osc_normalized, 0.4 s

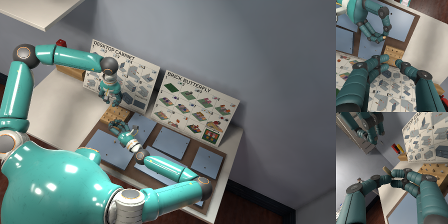R 409 51 185, 43 90 0, 71 -33 -62, 0, tips 0 -9 129, 12 7 131, -12 4 130. L 448 83 276, 0 1 -100, -27 96 1, 13, tips 0 16 146, 12 -14 146, -12 -14 147. Base. Camera -193 -351 1284, 58 14 -80, 41 -90 13

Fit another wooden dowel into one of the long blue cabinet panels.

[0.000, 0.000, 0.000, 0.000, 0.000, 0.000, 1.00, 0.000, 0.000, 0.000, 0.000, 0.000, 0.000, 0.000, 0.000, 0.000, 0.054, -0.086, -0.033, 0.000, 0.000, 0.000, 0.80, 0.000, 0.000, 0.000, 0.000, 0.000, 0.000, 0.000, 0.000, 0.000, 0.000, 0.000, 0.000]
